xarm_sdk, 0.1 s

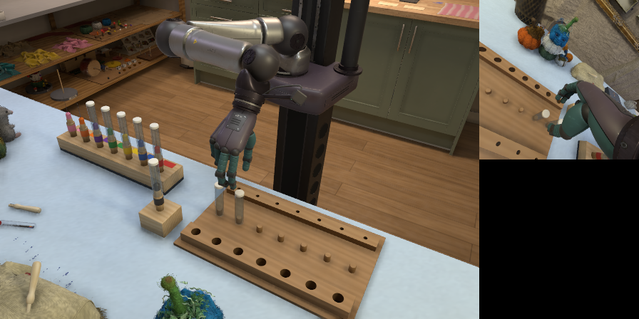R 550 214 148, 0 0 -100, 99 16 0, 53, tips 15 12 124, 24 81 125, 7 81 125, -10 40 66, -22 39 60. Base. Camera 1062 639 666, -63 -52 -58, -64 77 1
arm.set_servo_cartesian([550.2, 213.7, 148.5, -179.9, 0.1, 99.2])
arm.set_gripper_position(473)
arm.move_thumb(14.7, 12.5, 124.4)
arm.move_index(23.9, 80.6, 125.4)
arm.move_middle(6.6, 81.1, 125.4)
arm.move_ring(-9.9, 40.5, 66.1)
arm.move_little(-21.5, 38.6, 59.9)
base.move(0.0, 0.0, 0.0)

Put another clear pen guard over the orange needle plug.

arm.set_servo_cartesian([549.2, 220.4, 133.2, -180.0, 0.0, 99.3])
arm.set_gripper_position(477)
arm.move_thumb(15.4, 12.0, 123.9)
arm.move_index(23.8, 81.1, 125.3)
arm.move_middle(6.5, 81.5, 125.0)
arm.move_ring(-9.9, 40.6, 66.1)
arm.move_little(-21.3, 38.6, 60.0)
base.move(0.1, 0.2, 0.0)
